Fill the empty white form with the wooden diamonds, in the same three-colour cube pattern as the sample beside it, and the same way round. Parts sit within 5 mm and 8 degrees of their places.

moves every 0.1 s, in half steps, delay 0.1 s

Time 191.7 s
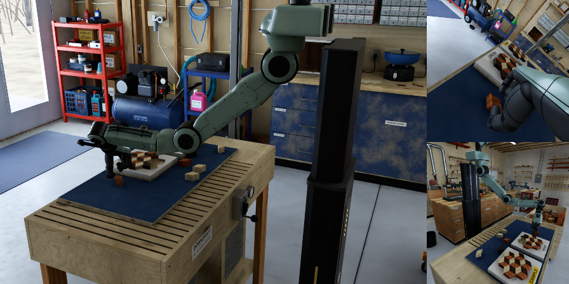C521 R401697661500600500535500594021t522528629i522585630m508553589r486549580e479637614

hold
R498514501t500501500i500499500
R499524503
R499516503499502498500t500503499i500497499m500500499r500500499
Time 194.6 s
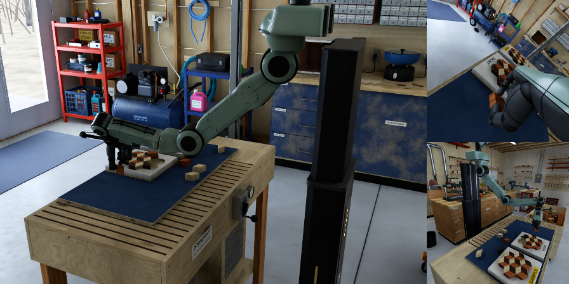C521 R404688666500600500523500597013t523534629i523578631m508553576r487551568e486644616

R550496556498454501500
R557498563501448502500
R562500567501444502500
R563500569498444501500
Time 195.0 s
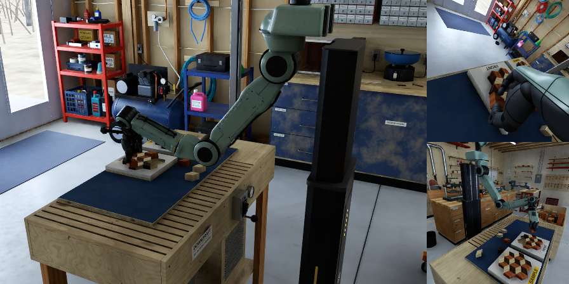C521 R416687679499600499485501599013t523534629i523578631m508554576r487552567e504655620

R560502568499444503500
R553504561499450503500
R539504542500464500500
R523504525500480500500
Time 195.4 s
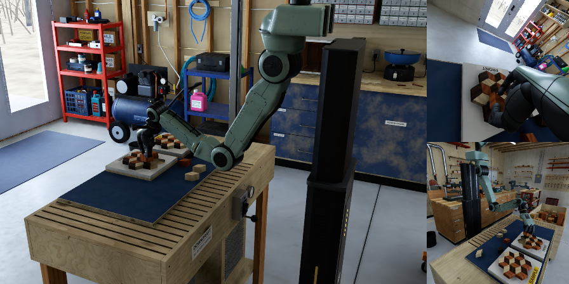C521 R428687693499600497448502586013t523534629i523578631m508554576r487552567e515659626

R509504511500492500500
hold
hold
hold
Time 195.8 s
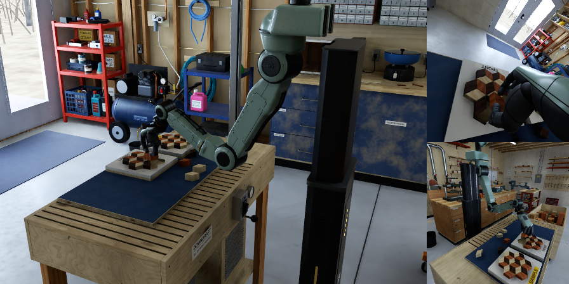C521 R430688696499600497443502582013t523534629i523578631m508554576r487552567e516660627

hold
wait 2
R500506496506500498500
R498514494511500498500
R495516496
